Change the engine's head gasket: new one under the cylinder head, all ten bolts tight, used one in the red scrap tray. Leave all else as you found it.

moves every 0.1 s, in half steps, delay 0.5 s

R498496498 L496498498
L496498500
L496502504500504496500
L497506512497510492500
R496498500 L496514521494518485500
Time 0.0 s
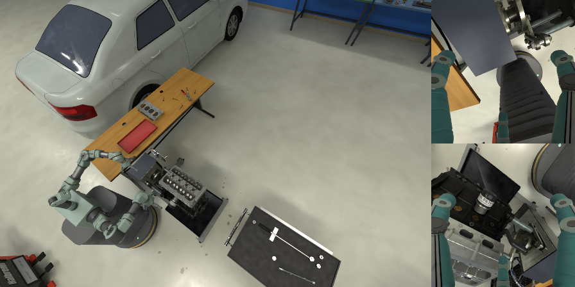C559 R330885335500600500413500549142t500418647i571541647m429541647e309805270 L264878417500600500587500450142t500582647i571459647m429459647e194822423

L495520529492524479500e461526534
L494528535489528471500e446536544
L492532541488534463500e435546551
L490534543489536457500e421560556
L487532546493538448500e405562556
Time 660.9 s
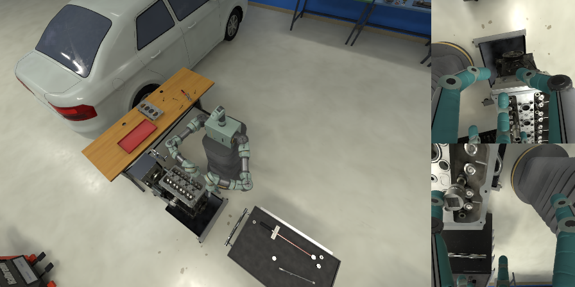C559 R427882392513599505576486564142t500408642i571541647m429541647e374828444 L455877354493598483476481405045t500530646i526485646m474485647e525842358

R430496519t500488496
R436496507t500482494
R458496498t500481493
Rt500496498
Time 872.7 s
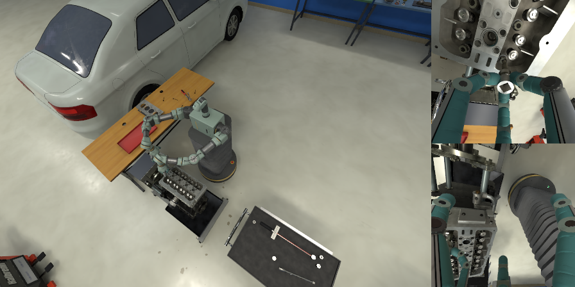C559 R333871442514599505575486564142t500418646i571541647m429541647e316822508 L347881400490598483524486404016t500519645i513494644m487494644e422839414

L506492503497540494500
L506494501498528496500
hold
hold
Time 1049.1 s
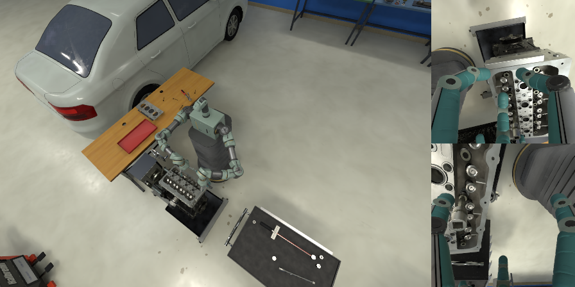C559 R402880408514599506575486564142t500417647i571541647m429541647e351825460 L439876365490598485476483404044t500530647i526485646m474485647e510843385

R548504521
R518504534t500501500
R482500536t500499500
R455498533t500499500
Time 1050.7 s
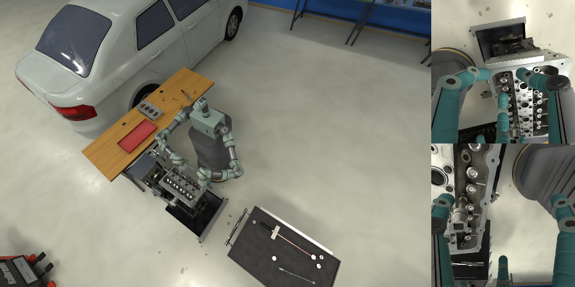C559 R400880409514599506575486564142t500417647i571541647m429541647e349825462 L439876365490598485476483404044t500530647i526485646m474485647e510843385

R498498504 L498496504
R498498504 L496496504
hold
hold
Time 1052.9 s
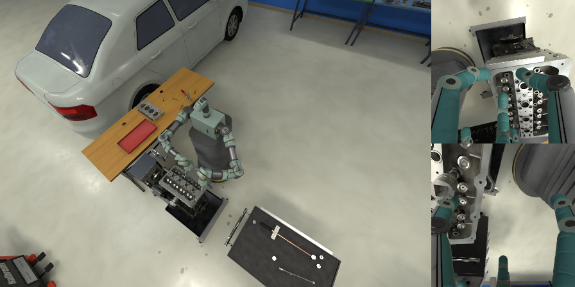C559 R411881407515599505572486568142t500423649i571541647m429541647e355825457 L439876365490598486476484404044t500530647i526485646m474485647e509843385

Rt500503501
hold
hold
R495496509
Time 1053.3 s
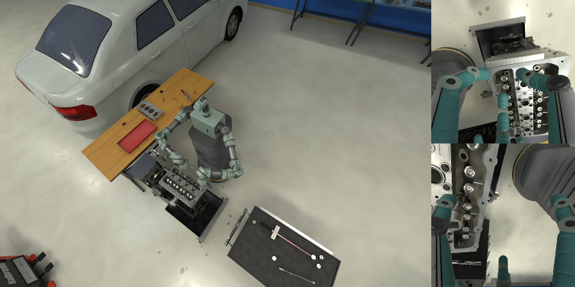C559 R400880411514599505574486565142t500417646i571541647m429541647e348825463 L437876367490598485475483405044t500530647i526485646m474485647e508842384

hold
hold
hold
R502496504
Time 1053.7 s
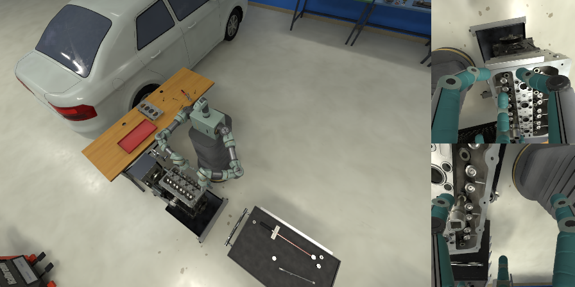C559 R401880409513599506575486564142t500417646i571541647m429541647e349824462 L439876365490598485476483404044t500530647i526485646m474485647e509843385

hold
hold
R523504530
R547510545
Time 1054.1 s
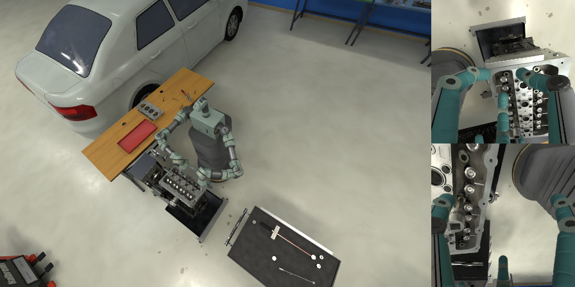C559 R401880410514599505575486564142t500418646i571541647m429541647e349824462 L438876366490598485476483404044t500530647i526485646m474485647e509843385

R553508523
R539498474
R528492441
R521490435
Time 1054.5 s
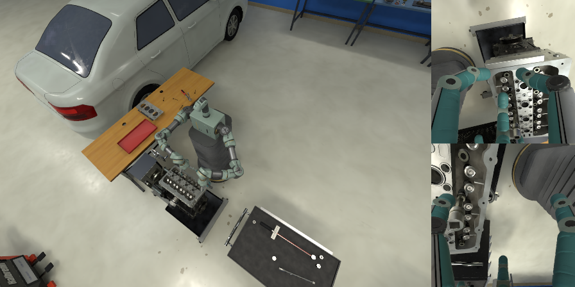C559 R401880410514599505575486564142t500418646i571541647m429541647e349824462 L439876366490598485476483404044t500530647i526485646m474485647e509843385

R511490432
R495490432t500488496
R481498474t500485495
R481502530
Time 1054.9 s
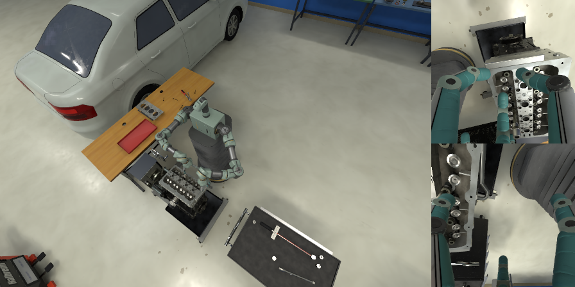C559 R409881411514599505575486564142t500418647i571541647m429541647e354824459 L438876366490598485476483404044t500530647i526485646m474485647e509843385

R479502569t500499500
R480502575t500502501
R488504574t500507503
R505506572t500512505
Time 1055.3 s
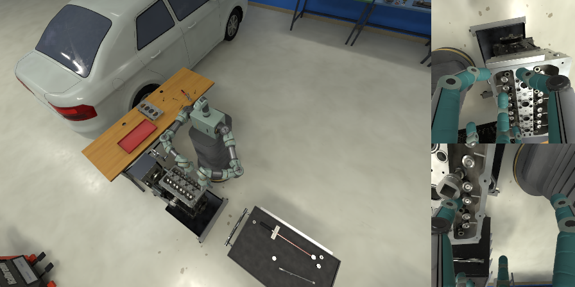C559 R411880402513599506576486564142t500422648i571541647m429541647e361824454 L439876366490598485476483404044t500530647i526485646m474485647e509843385

R511504551t500511504
R504502524t500503501
Rt500499500
hold
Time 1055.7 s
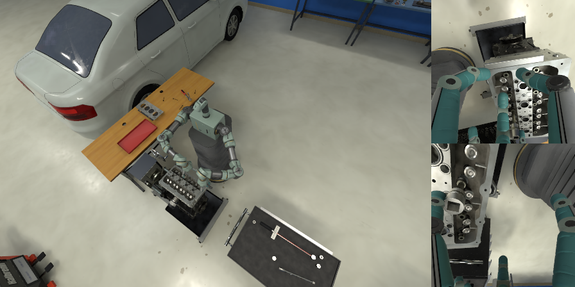C559 R406881409513599505575487565142t500409643i571541647m429541647e351824460 L438876365490598485476483404044t500530647i526485646m474485647e509842385

Rt500498499
hold
hold
hold
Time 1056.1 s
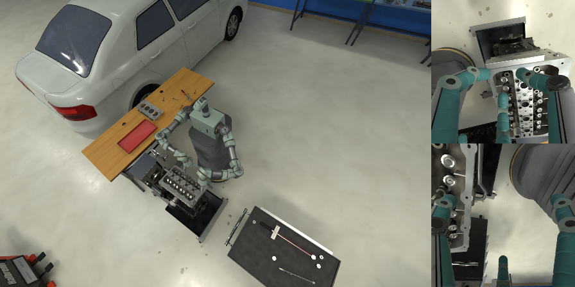C559 R408882416514599505575486564142t500420647i571541647m429541647e349825462 L439876366490598485476483404044t500530647i526485646m474485647e509843385

R502498500
hold
hold
hold
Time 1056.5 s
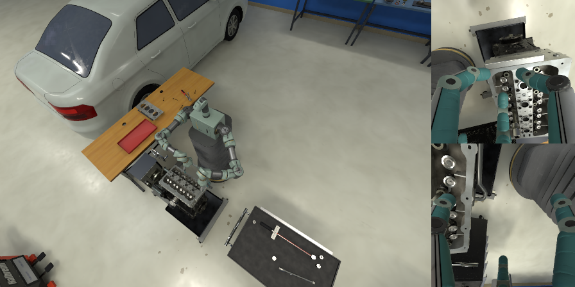C559 R408882416514599505575486564142t500418647i571541647m429541647e349825462 L438876366490598485476483404044t500530647i526485646m474485647e509843385

hold
R483494494
R466490483
R454486469
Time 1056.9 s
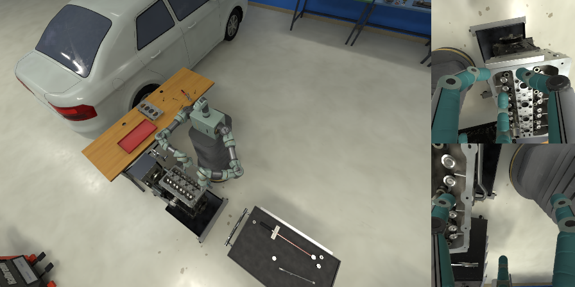C559 R408882416514599505575486564142t500418646i571541647m429541647e349825462 L438876366490598485476483404044t500530647i526485646m474485647e509843385

R460486462
R488490463
R523494469
R546498475
R550498475
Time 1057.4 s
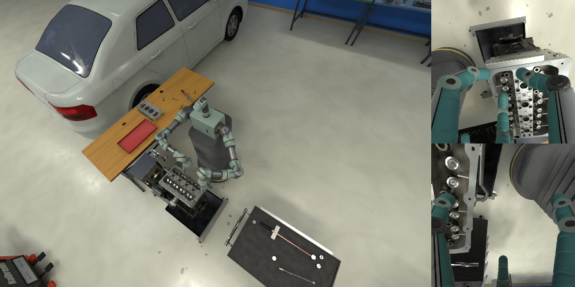C559 R406882415514599505575486564142t500418646i571541647m429541647e348825462 L438876366490598485476483404044t500530647i526485646m474485647e509843385

R550498475
R554498476t500505502
R558502498t500508504
R553506523t500507503
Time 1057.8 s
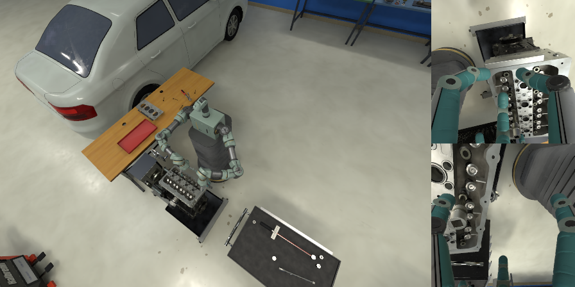C559 R402881408514599506575486564142t500418646i571541647m429541647e351824460 L438876366490598485476483404044t500530647i526485646m474485647e509843385

R518504536t500501501
R482500536
R453496531t500498499
R449496531t500499499
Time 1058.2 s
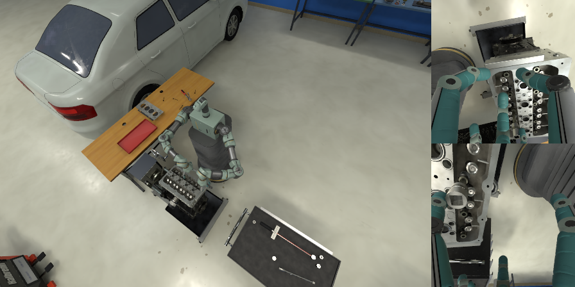C559 R412881402514599506575486564142t500416646i571541647m429541647e361824454 L438876365490598485476483404044t500530647i526485646m474485647e509843385

R451496531
R447496528
R443494508t500494498
R448490487
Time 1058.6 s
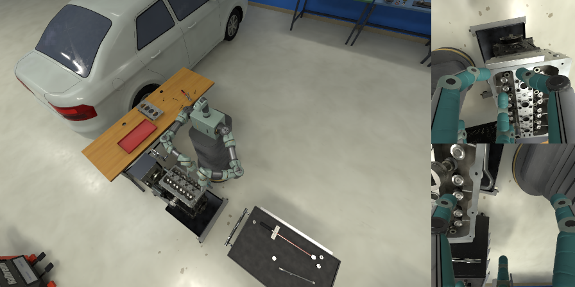C559 R414882407513599505575486564142t500419647i571541647m429541647e357824456 L439876366490598485476483404044t500530647i526485646m474485647e509843385

R481492474t500499500
R519494472t500501500
R546498475
R550498475
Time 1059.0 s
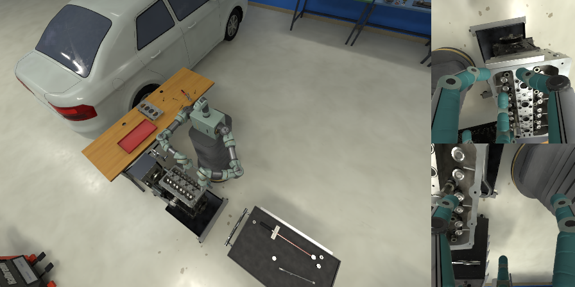C559 R406881412514599505575486564142t500419647i571541647m429541647e349824461 L438876366490598485476483404044t500530647i526485646m474485647e509843385

R547498473
R554498476t500504502
R558502498t500507503
R550504521
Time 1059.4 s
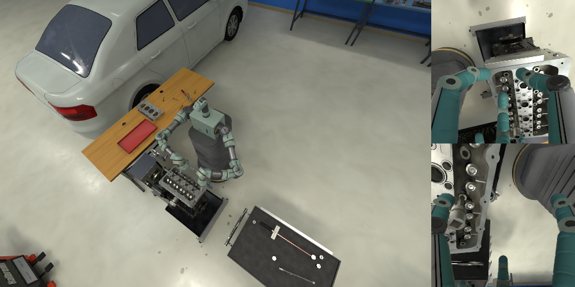C559 R402881408514599506575486564142t500417646i571541647m429541647e351824460 L438876366490598485476483404044t500530647i526485646m474485647e509843385

R518502534t500501501
R481500534t500499500
R455498533
R449498531
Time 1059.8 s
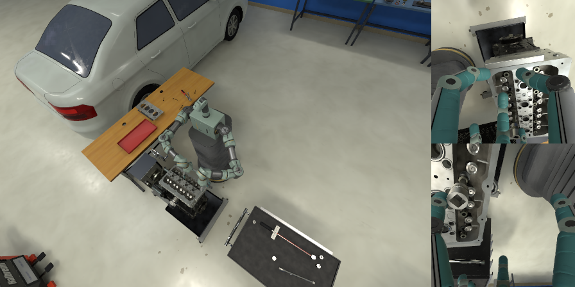C559 R410881403513599506576486564142t500415645i571541647m429541647e359824455 L438876365490598485476483404044t500530647i526485646m474485647e509843385

R449496533
R443496528t500495498
R441492508t500492497
R448490485
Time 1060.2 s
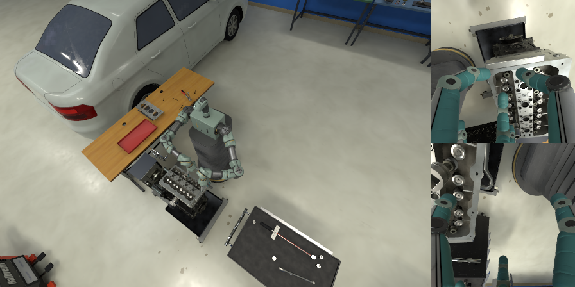C559 R416881406513599505575486564142t500419647i571541647m429541647e359824455 L439876366490598485476483404044t500530647i526485646m474485647e509843385

R483490472t500499500
R519494472t500501500
R546498475
R550498475
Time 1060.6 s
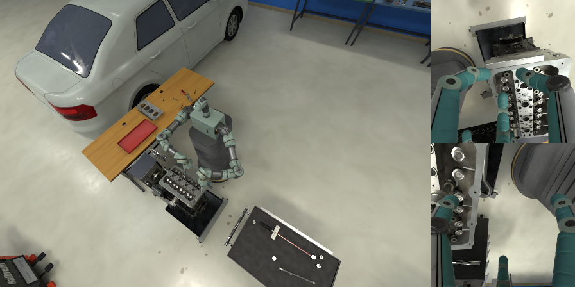C559 R407881412514599505575486564142t500421648i571541647m429541647e351824460 L439876366490598485476483404044t500530647i526485646m474485647e509843385

R547498473
R548498477
R552502499t500503502
R548506521t500502501
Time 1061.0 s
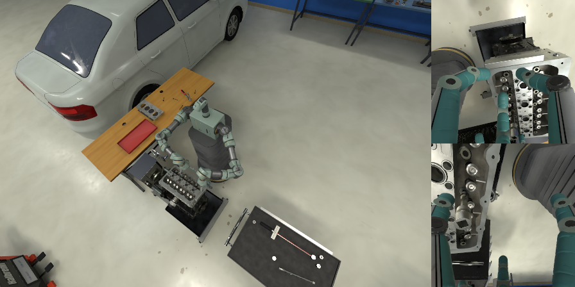C559 R402880408514599506575486564142t500417647i571541647m429541647e351824460 L438876366490598485476483404044t500530647i526485646m474485647e509843385

R518504534
R483500534
R455496531
R449496531t500499500
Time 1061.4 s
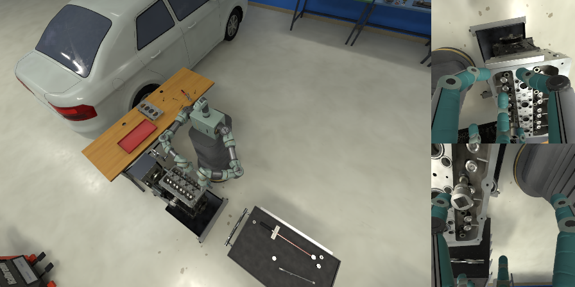C559 R411880403514599506575486564142t500417646i571541647m429541647e359824455 L438876366490598485476483404044t500530647i526485646m474485647e509843385

R449496533
R443498532t500495498
R439494510t500494497
R442490488t500495498
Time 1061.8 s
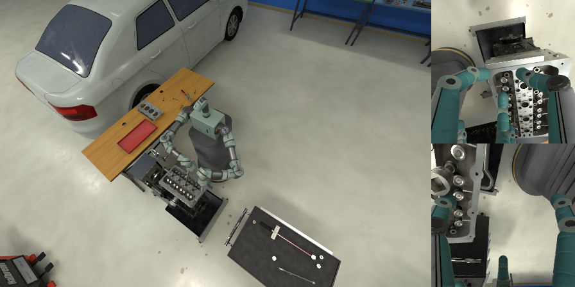C559 R416882406513599505575486564142t500419647i571541647m429541647e359824455 L439876366490598485476483404044t500530647i526485646m474485647e509843385

R462490480t500499500
hold
Rt500501500
hold
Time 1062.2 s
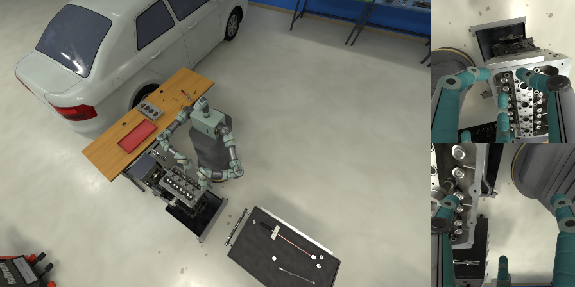C559 R408881411514599505575486565142t500421648i571541647m429541647e351824460 L439876366490598485476483404044t500530647i526485646m474485647e509843385

hold
hold
R498498502
hold
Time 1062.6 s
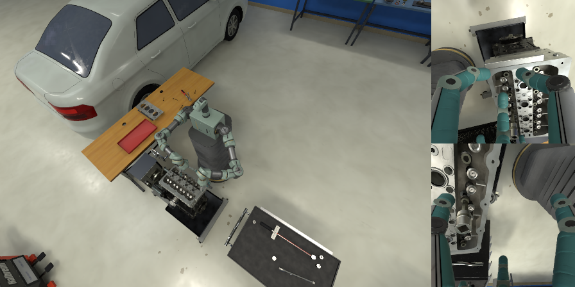C559 R400880409514599506575486564142t500417647i571541647m429541647e349824462 L438876365490598485476483404044t500530647i526485646m474485647e509843385

R501482506
R498452516
R479438530
R446454546
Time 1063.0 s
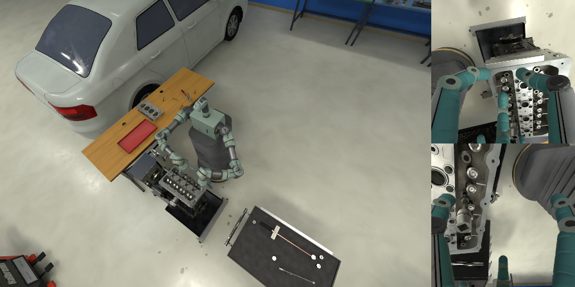C559 R400880409514599505575486564142t500418646i571541647m429541647e349824462 L438876366490598485476483404044t500530647i526485646m474485647e509843385

R418482559 L482496518498506498500
R400496567 L448496540498518496500
R396500567 L416496561497528494500
R398498567 L401494571497534494500e398500489
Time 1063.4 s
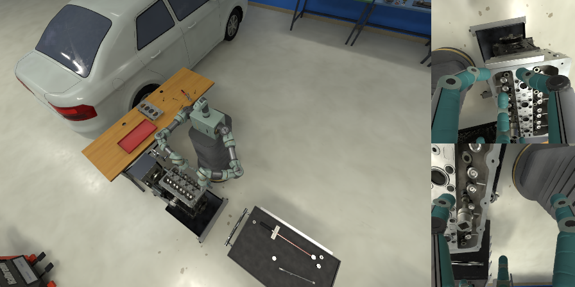C559 R400876410514599505575486564142t500418646i571541647m429541647e347820463 L438876365490598485476483404044t500530647i526485646m474485647e509843385

R400500567 L399494573496534496500
R402498567 L401494573496534496500
R400498567 L401492573496534496500
R400498565 L401492573497534494500
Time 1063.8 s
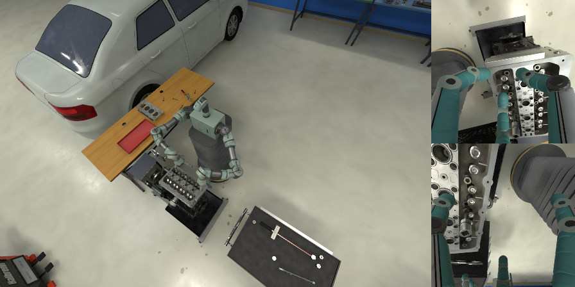C559 R389872418514599505575486564142t500418646i571541647m429541647e338819472 L436876368490598485472483405044t500530647i526485646m474485647e507842384

R419500555 L399494573497534494500e387500516
R451498533 L399494573497534494500e382508524
L418496559498528496500e404510524
R500498502 L453498535e443508516
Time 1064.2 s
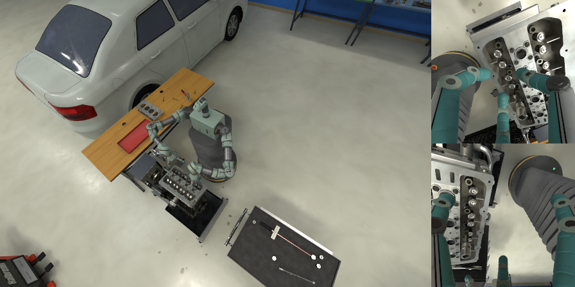C559 R371873429514599505575486564142t500418646i571541647m429541647e326820486 L418876380490598485453482413044t500530647i526485646m474485647e490842383

hold
L502496502
L504496502
hold
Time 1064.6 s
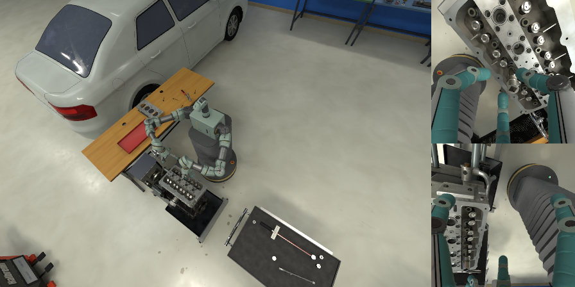C559 R356873439514599505575486564142t500418646i571541647m429541647e319821500 L399875394491598485434483427044t500530647i526485646m474485647e466840386

hold
hold
R502498500 L504498502
hold
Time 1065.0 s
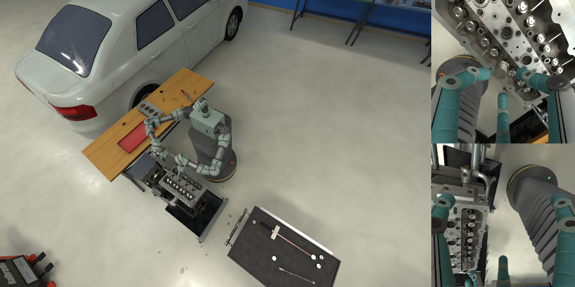C559 R356873439514599505575486564142t500418646i571541647m429541647e319821500 L395875396491599485431483430044t500530647i526485646m474485647e464840387

hold
L504498500
hold
hold
